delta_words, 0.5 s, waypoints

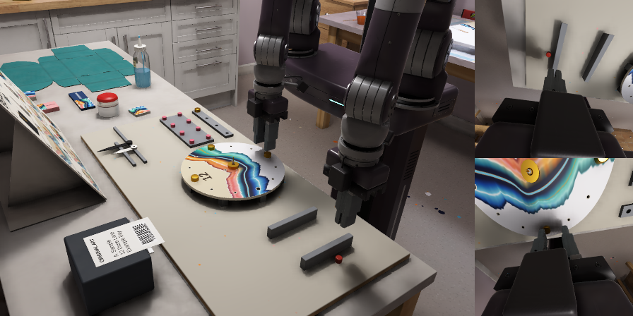R 80 491 898, 0 100 -1, -56 1 83, 32. L 204 468 584, -1 100 -1, -57 0 83, 3. Base. Camera 562, 1 51 86, 100 -3 0

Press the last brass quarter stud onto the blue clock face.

R left 102 down 3 away 148 tipaway 0 L left 1 tipaway 0 open 4 B500500500
